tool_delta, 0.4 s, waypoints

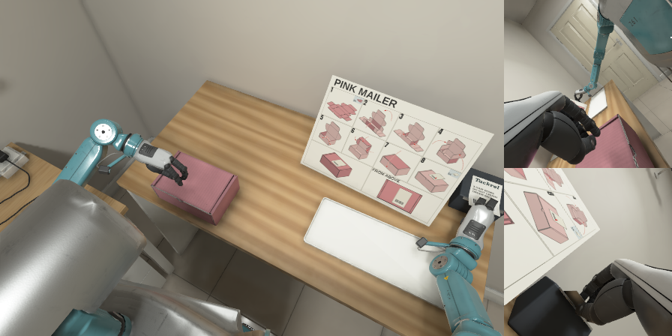R 569 787 369, 65 49 58, 25 -86 44, 1, tips 15 39 124, 21 58 126, 4 54 125. L -245 730 449, 42 90 -14, -85 44 28, 0, tips 12 -42 120, 24 -50 125, 3 -51 126. Base. Camera 873, -5 83 55, 100 6 0

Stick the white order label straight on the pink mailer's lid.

R492538471500500500499t501509497i500493498m500497499 L500500500500500500501t499508502i499499501m500499501
